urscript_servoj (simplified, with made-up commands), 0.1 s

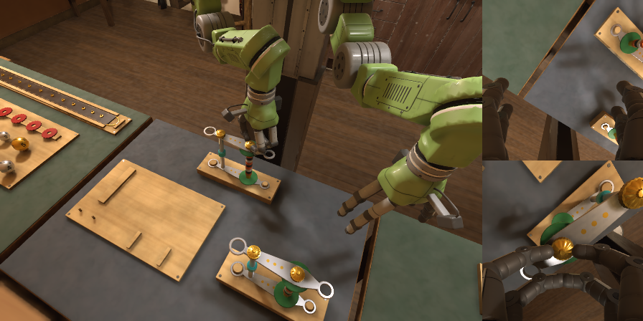R joints -50 -27 74 66 118 149 -63, 321 84 1029, 1 0 -100, -63 -78 -1, 19, tips 18 -17 131, 18 18 131, -18 5 129, -18 -5 129. L joints 30 -21 83 56 107 162 -156, 421 395 1081, 0 0 -100, 59 -81 0, 126, tips 18 74 147, 18 -74 147, -18 -74 147, -18 74 147. Torso joints 842. Base. Camera 768 258 1540, -57 -28 -77, -45 89 1
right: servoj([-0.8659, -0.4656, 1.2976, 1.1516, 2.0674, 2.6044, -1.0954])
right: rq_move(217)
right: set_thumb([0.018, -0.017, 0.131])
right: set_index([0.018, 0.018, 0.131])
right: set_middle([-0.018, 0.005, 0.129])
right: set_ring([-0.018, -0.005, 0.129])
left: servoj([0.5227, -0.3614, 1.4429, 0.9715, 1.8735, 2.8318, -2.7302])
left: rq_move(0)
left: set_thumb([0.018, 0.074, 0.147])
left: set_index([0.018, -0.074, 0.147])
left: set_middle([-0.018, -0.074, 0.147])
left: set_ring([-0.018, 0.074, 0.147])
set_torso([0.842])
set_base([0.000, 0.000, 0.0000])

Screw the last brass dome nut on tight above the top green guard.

right: servoj([-0.8562, -0.4650, 1.2916, 1.1519, 2.0749, 2.6056, -1.0901])
right: rq_move(247)
right: set_thumb([0.018, 0.004, 0.115])
right: set_index([0.018, -0.014, 0.108])
right: set_middle([-0.018, -0.022, 0.106])
right: set_ring([-0.018, 0.021, 0.105])
left: servoj([0.5211, -0.3616, 1.4442, 0.9708, 1.8723, 2.8327, -2.7296])
